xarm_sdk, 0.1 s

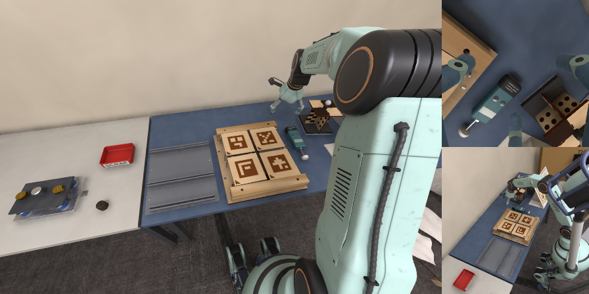R 578 -207 150, 30 -14 -94, 21 -96 20, 100, tips 0 -58 147, 50 29 147, -50 29 147. Base. Head -12 53. Camera 49 195 627, 60 -12 -79, -20 -98 0
arm.set_servo_cartesian([577.9, -207.4, 150.2, 167.8, -15.0, 15.3])
arm.set_gripper_position(597)
arm.move_thumb(0.0, -57.6, 146.6)
arm.move_index(50.3, 28.8, 146.7)
arm.move_middle(-50.2, 29.2, 146.6)
base.move(0.0, 0.0, 0.0)
head.move(-11.5, 52.6)

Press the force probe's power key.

arm.set_servo_cartesian([589.8, -223.4, 141.7, 172.5, -18.5, 6.7])
arm.set_gripper_position(600)
arm.move_thumb(0.0, -57.9, 146.6)
arm.move_index(50.6, 28.8, 146.1)
arm.move_middle(-50.6, 29.3, 146.6)
base.move(0.1, -0.2, 0.0)
head.move(-11.7, 52.6)
